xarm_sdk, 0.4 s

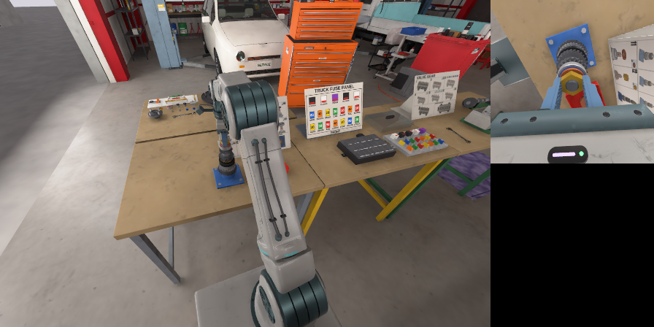R 646 -7 231, 0 0 -100, 96 -28 0, 31. Camera 1 123 723, 68 -23 -69, -33 -95 0
arm.set_servo_cartesian([646.5, -6.7, 230.7, -179.9, 0.1, 74.0])
arm.set_gripper_position(241)

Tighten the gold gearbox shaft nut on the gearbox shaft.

arm.set_servo_cartesian([645.5, -6.2, 229.5, -179.9, 0.0, 40.5])
arm.set_gripper_position(164)
